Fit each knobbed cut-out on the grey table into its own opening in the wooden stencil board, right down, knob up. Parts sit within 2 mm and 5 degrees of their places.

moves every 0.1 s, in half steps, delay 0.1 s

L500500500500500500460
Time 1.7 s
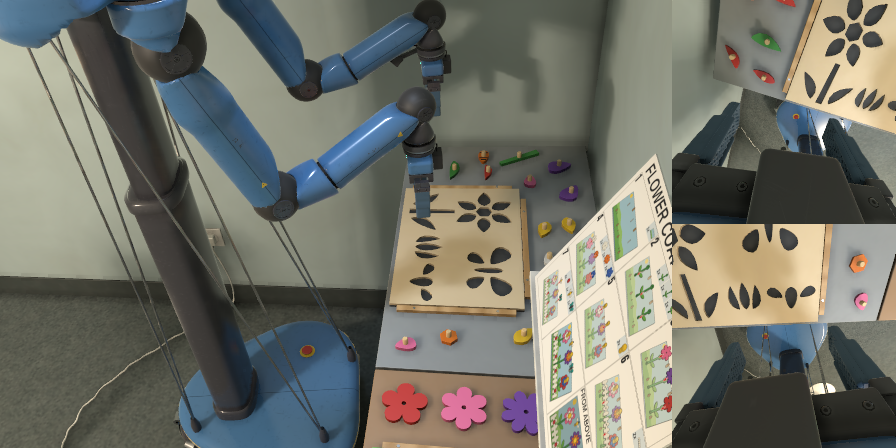C541 R517735532500600500497500400094e446699503 L533731620500600500497500400094e458697607

L502518492500500500460
L509544481500500500460
L518528461
L528478442500500500460
L528462442500500500461
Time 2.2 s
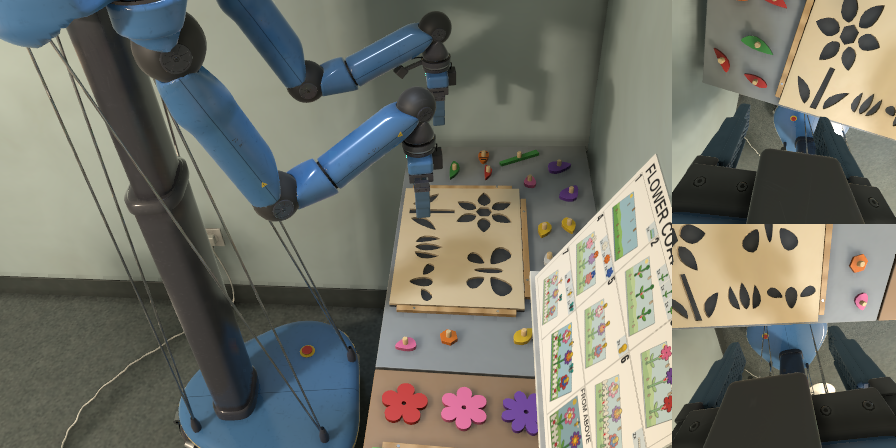C541 R517735532500600500497500400094e446699503 L536736614500600500497500400066e458697605

L521480457
L509496477
hold
hold
hold
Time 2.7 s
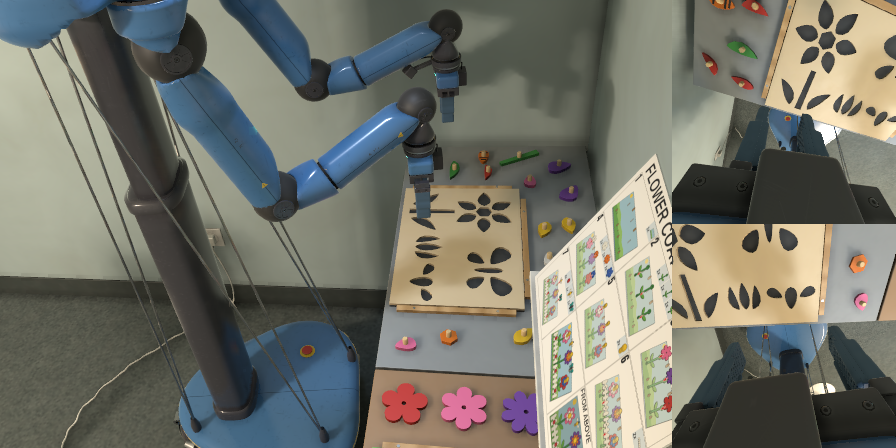C541 R517735532500600500497500400094e446699503 L540732606499600500497500400034e463695603

L500500500
B502501501
B506503503
B512506506
B518508509
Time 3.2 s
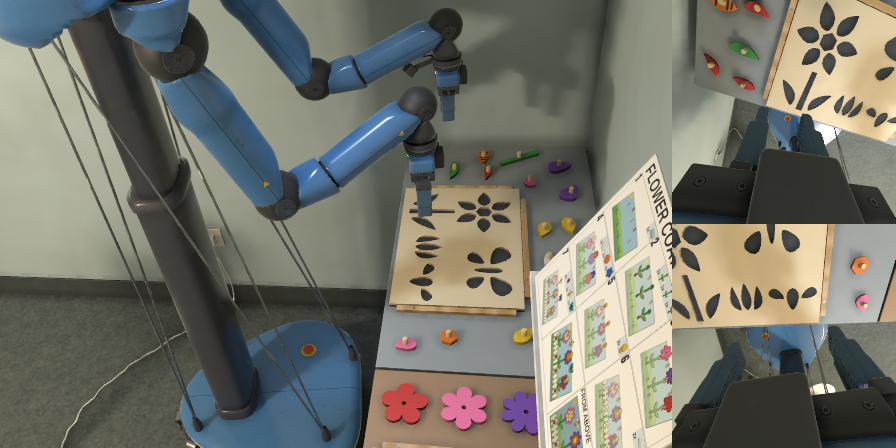C541 R518735533500600500497500400094e447699504 L540731607500600500497500400034e464695604

B524511511
B528513513
B530515515
B531515516
B532515515
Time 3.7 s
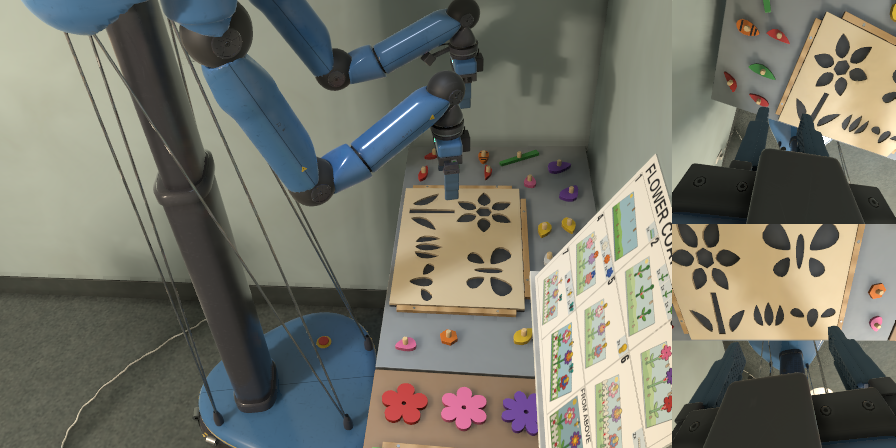C541 R534735546500600500502500400094e463699512 L553732621499600500502500400034e475695612

B531515515
B528514514
B525512512
B521510510
B516507508
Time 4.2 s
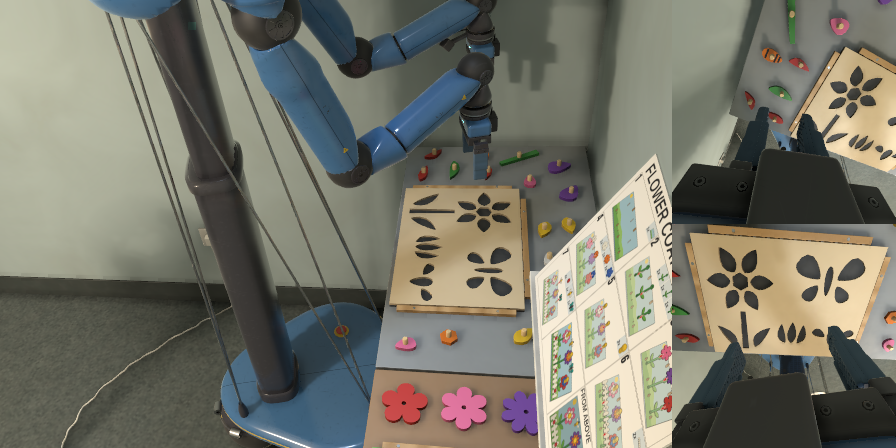C541 R550735561500600500508500400094e481699523 L565732636499600500508500400034e488695624

L496496497500500498500 B510504505
hold
hold
hold
hold
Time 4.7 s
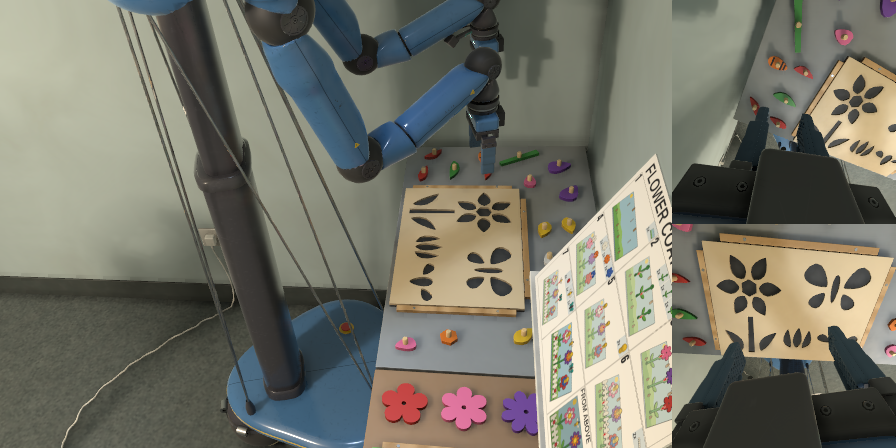C541 R553735563500600500509500400094e486699527 L567732639500600500509500400034e491695627

hold
hold
hold
hold
hold
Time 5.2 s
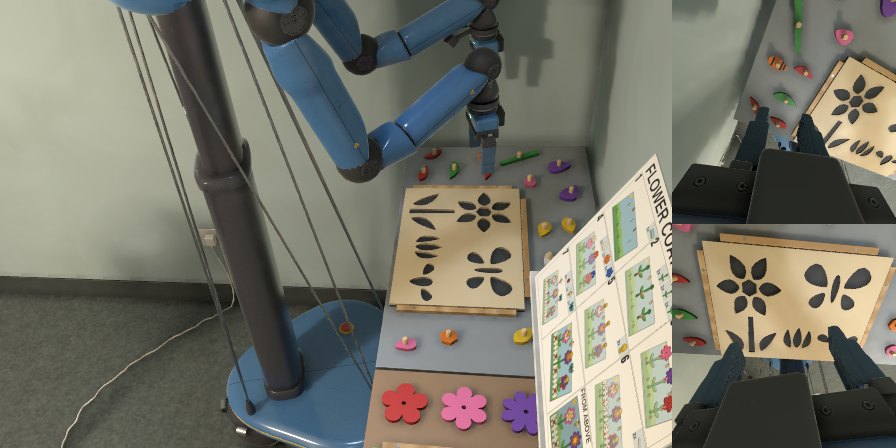C541 R554735564500600500509500400094e486699526 L567732640500600500509500400034e491695627

hold
R498506500e500506500 L498506500e500506500
R500518500e500518500 L500518500e500518500
R502530500e500530500 L502530500e500530500
R502538500e500538500 L502540500e500538500
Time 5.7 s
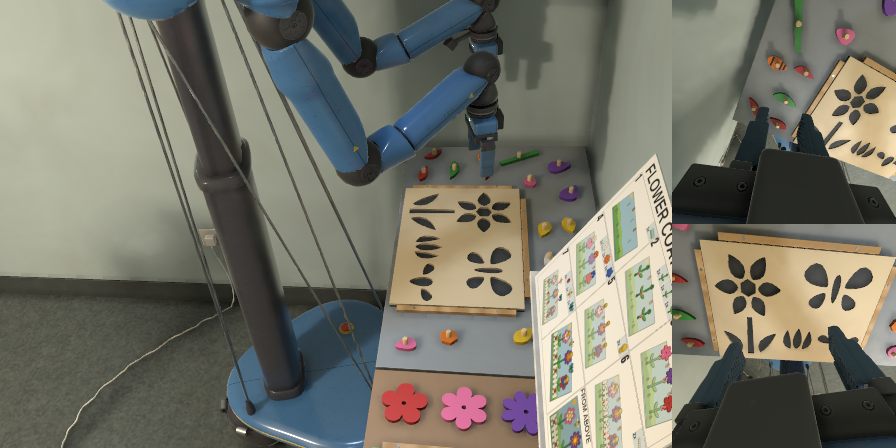C541 R553738563500600500509500400094e486701526 L567735639500600500509500400034e491697627

R500548500e498542500 L500548500e498542500
R498550500e498542500 L498550500e498542500
R498542500e498540500 L498542500e498540500
R500538500e500540500 L500538500e500540500
R500540500e500540500 L500538500e500540500
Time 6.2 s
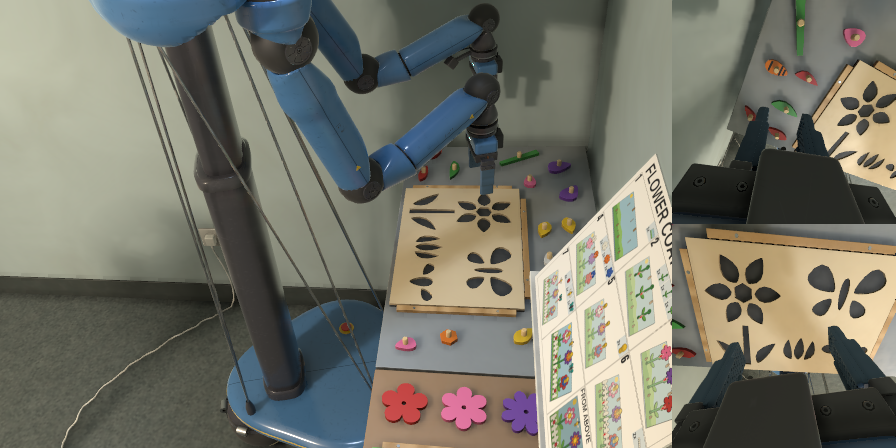C541 R553751563500600500509500400094e486712526 L567748639500600500509500400034e490708627

R500540500e500540500 L500540500e500540500
R500536500e500540500 L500536500e500540500
R500536500e500540500 L500536500e500540500
R500538500e500540500 L500538500e500540500
R498540500e500540500 L500540500e500540500
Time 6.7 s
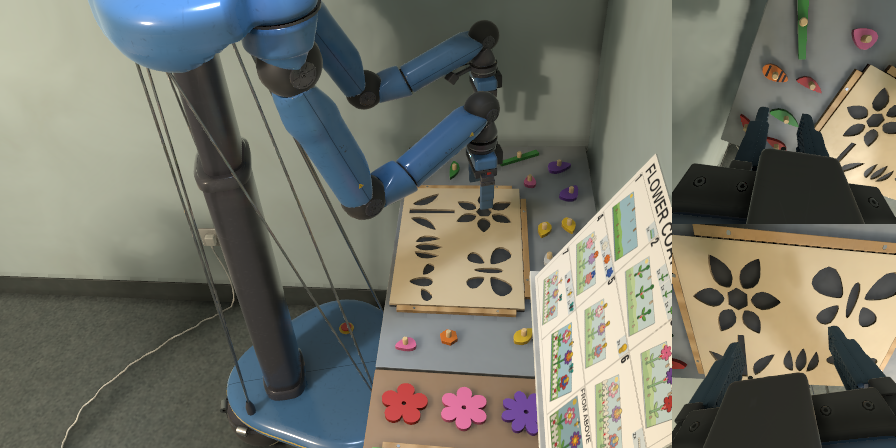C541 R553762563500600500509500400094e486723526 L567759639500600500509500400034e491719627

R500540500e500540500 L500540500e500540500
R500538500e500540500 L500538500e500540500
R500538500e500540500 L500538500e500540500
R500538500e500540500 L500536500e500540500
R500530500e502540500 L498530500e502540500
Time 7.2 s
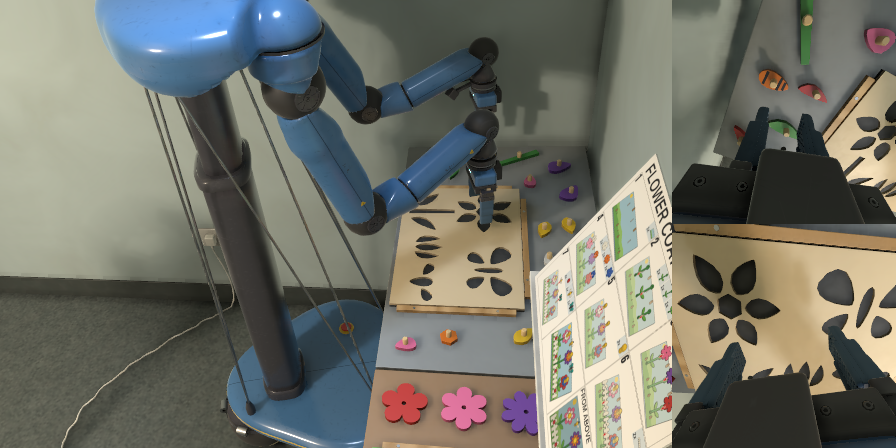C541 R553773563500600500509500400094e486735526 L567770639500600500509500400034e491730627

R500518500e502530500 L498518500e502530500
L500508500
hold
hold
hold
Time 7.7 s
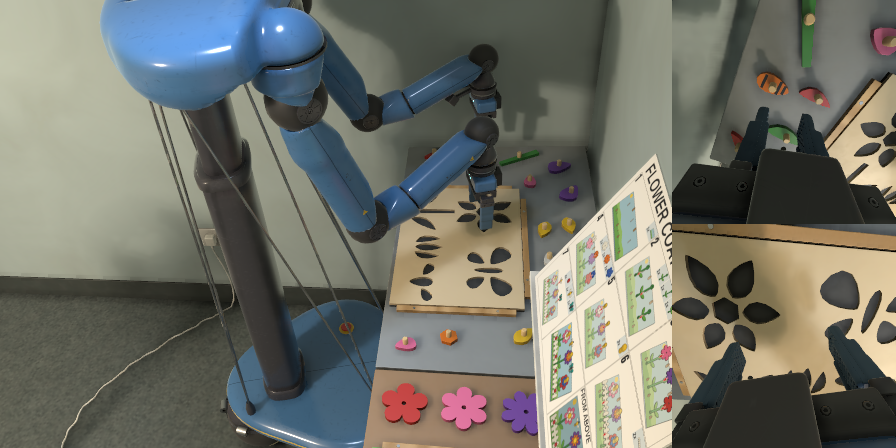C541 R553776563500600500509500400094e486741526 L567773639500600500509500400034e491736627

hold
R509502483500500500460
R521504463500500500460
R536508437500500500460
R550510418
R555512410500500500460
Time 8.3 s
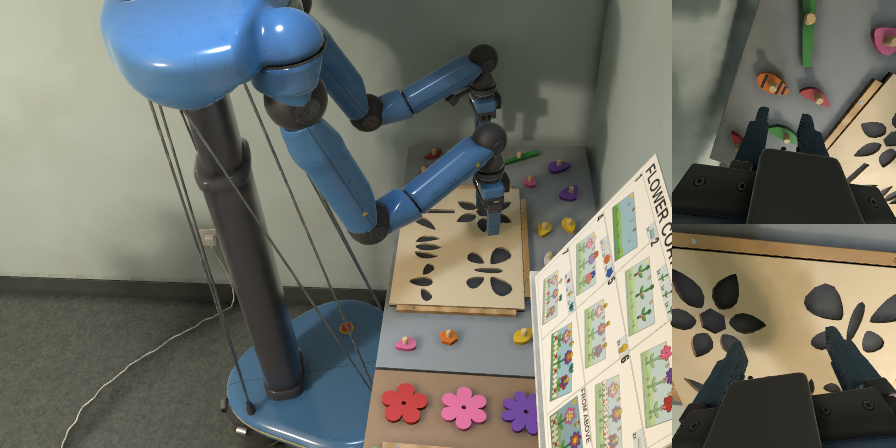C541 R558777556500600500509500400081e488740524 L567773639500600500509500400034e491736627

R557512409500500500467
R555512409
R555510409
R555510409
R555510409
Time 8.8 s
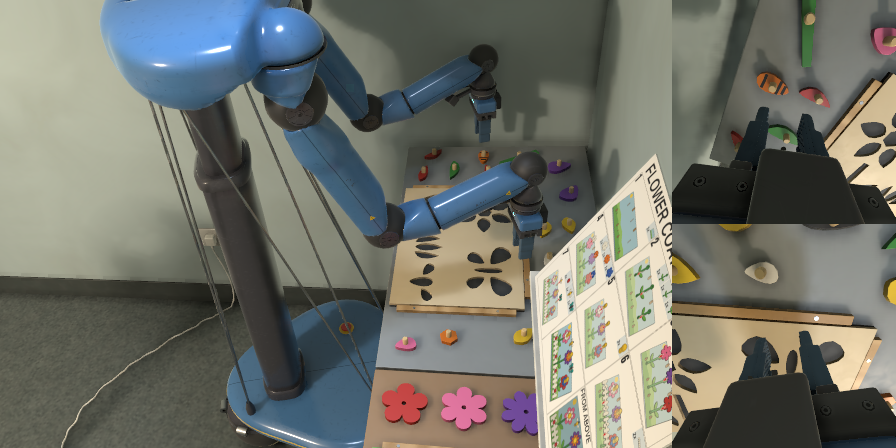C541 R574781530499600501509501400034e496738518 L567773639500600500509500400034e491736627

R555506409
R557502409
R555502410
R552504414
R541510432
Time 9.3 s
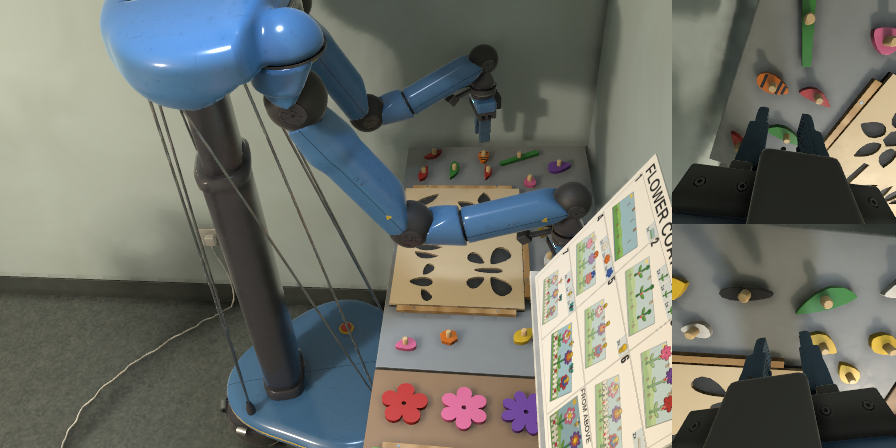C541 R589783505499600501509501400034e510731510 L567773639500600500509500400034e491736627

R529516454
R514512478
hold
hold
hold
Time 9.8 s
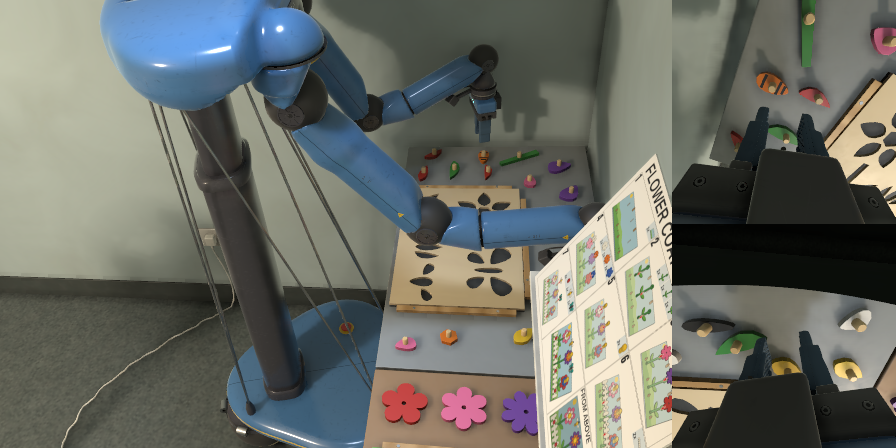C541 R596785494500600501509501400034e517726505 L567773639500600500509500400034e491736627

hold
hold
R492488541500486500500
R484478585500470500500
R480494600498466500500
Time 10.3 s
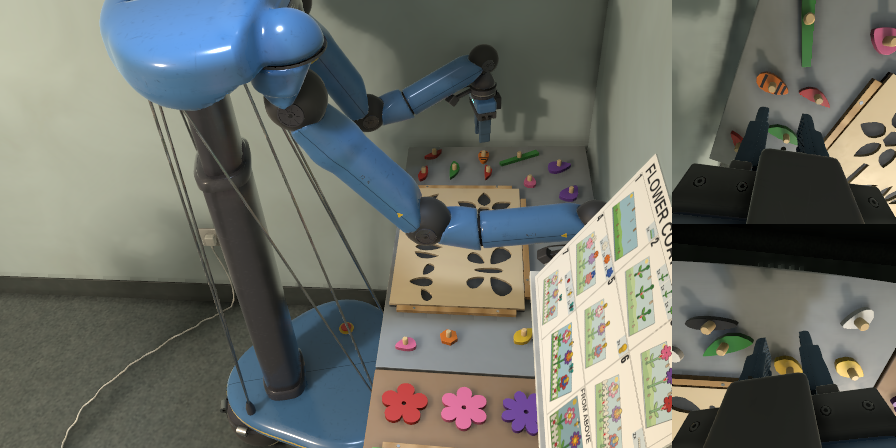C541 R595784497500600500513501401034e516727507 L567773639500600500509500400034e491736627

R481514592500468500500
R488516557500480500500
R497506518
hold
hold
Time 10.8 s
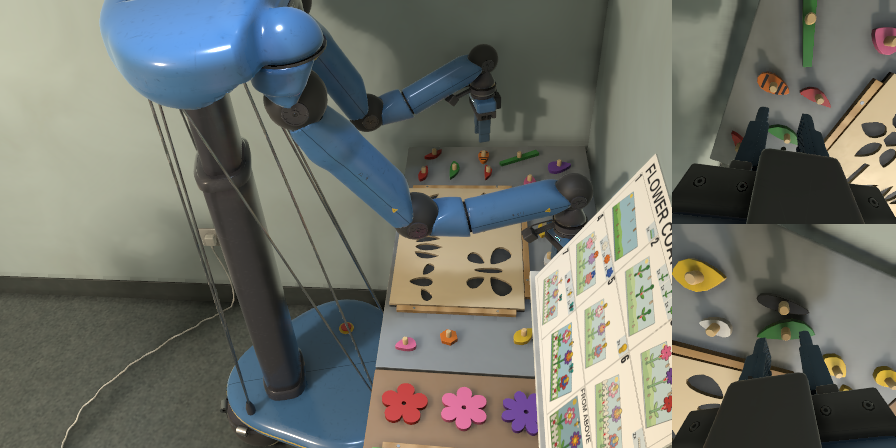C541 R592785516500600499535499406034e512730515 L567773640500600500509500400034e491736627

R500514498502500500496
R500528498502500500488
R500532500
R500528500
hold
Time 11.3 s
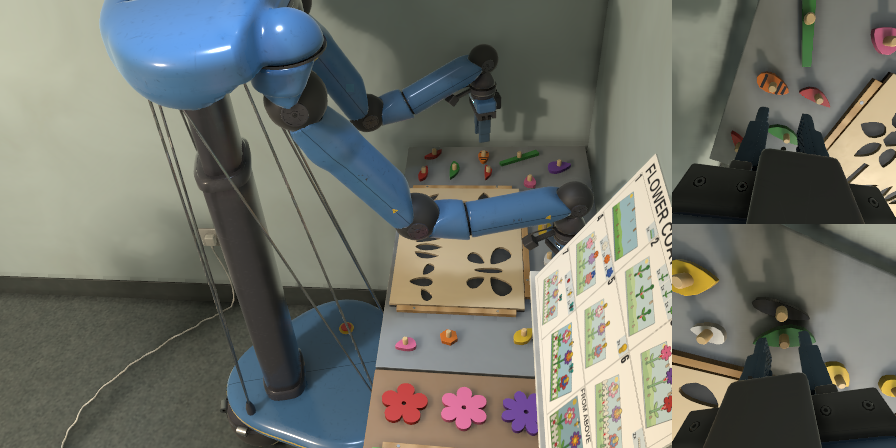C541 R592790516500600500535500406026e512730514 L567773639500600500509500400034e491736627

R498504500
R500500500500500500478
hold
hold
hold
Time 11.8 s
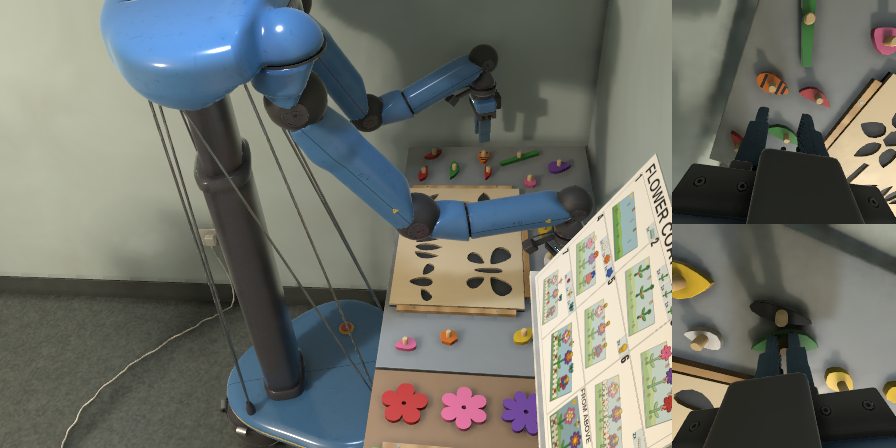C541 R592792516500600500535500406011e512730514 L567773639500600500509500400034e491736627

hold
hold
R498476500
R498454502498502500500
R487450518498508500500
R470458539500516500500
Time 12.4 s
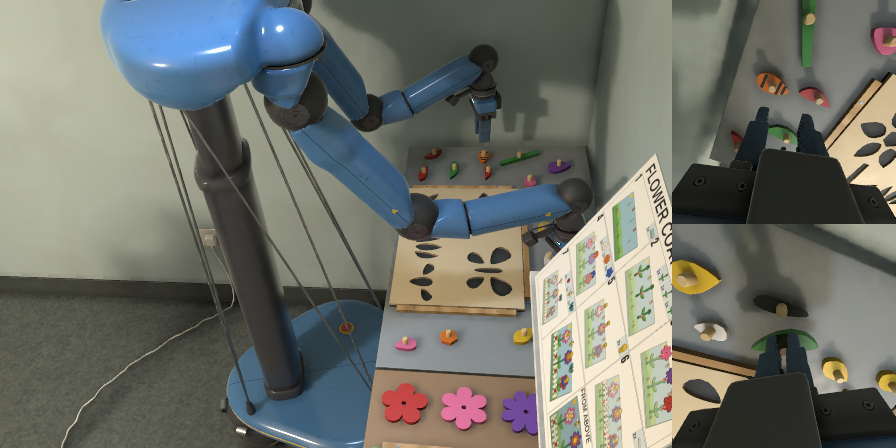C541 R591786516500600500533500406010e512730514 L567773639500600500509500400034e491736627

R447474566500530500500
R429492587502540502500
R423500596502544502500
R423500600500544500500
R423500600500544500500
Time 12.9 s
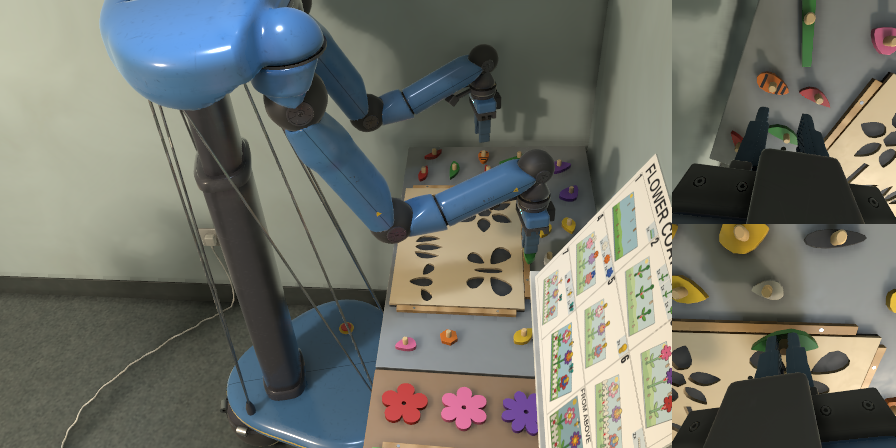C541 R575781537500600500501500400010e499737520 L567773639500600500509500400034e491736627

R421502599502546502500
R421502599502546500500
R423500598502546500500
R423500598502546502500
R423502600502544502500
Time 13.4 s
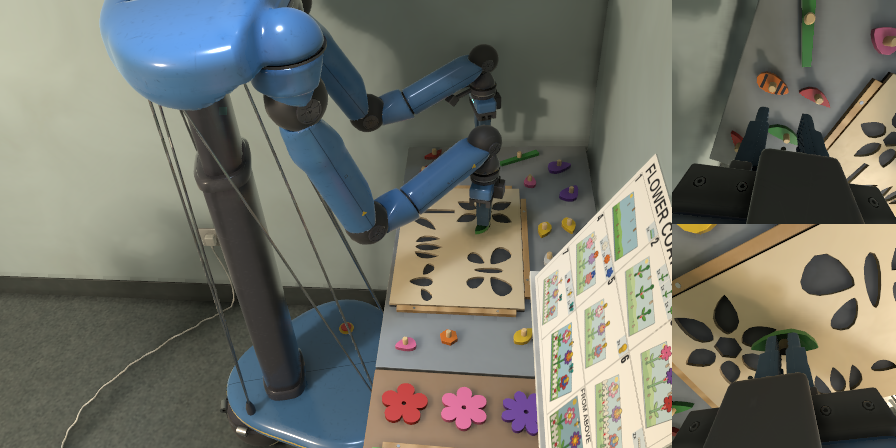C541 R553781564501600500458500409010e486741526 L567773639500600500509500400034e491736627

R421502599500544500500
R421500599500546500500
R423500600502546500500
R427502596502544500500
R442506575502534500500
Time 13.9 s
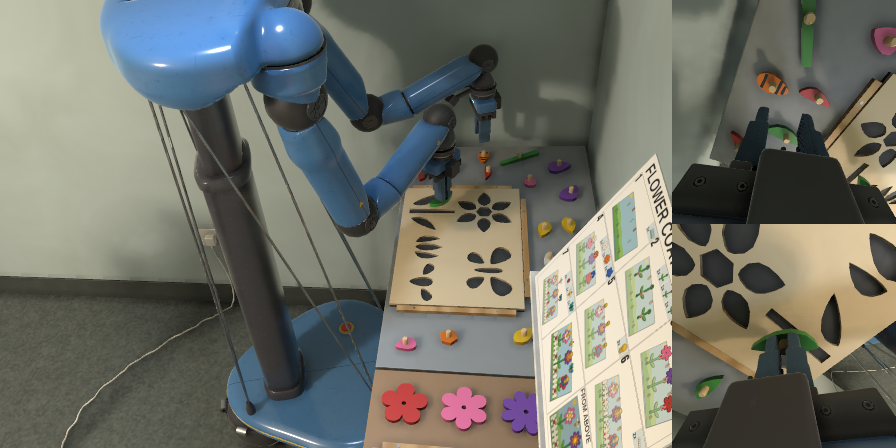C541 R532781592500600499424500435010e480741533 L567773639500600500509500400034e491736627

R460514550502522500500
R481526525
R495532507502504500500
R500520500
R500506500500500500500
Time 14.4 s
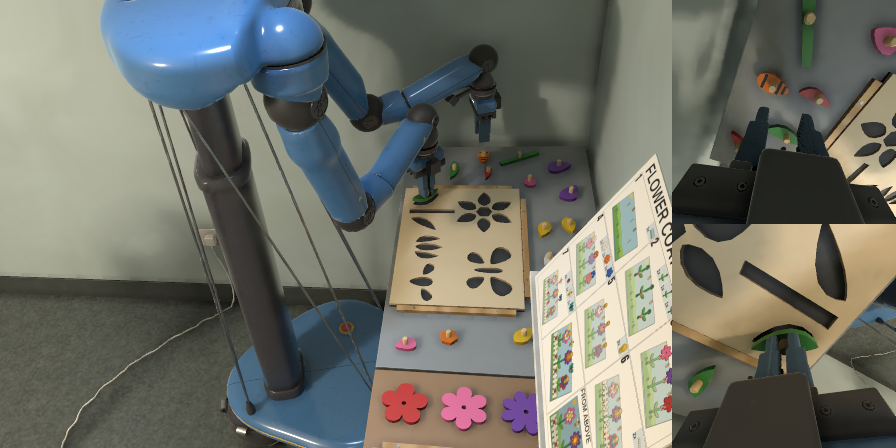C541 R524787601500600500415500447010e479740536 L567773639500600500509500400034e491736627

hold
hold
R502506502
R502512502
R502510502
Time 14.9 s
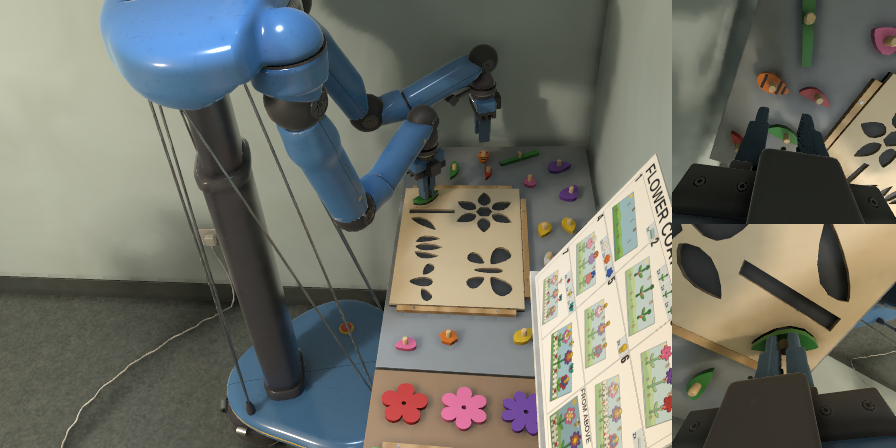C541 R525789601500600500415500447010e479740536 L567773639500600500509500400034e491736627

R500508500
R498510500
R498510500
R500504500
hold
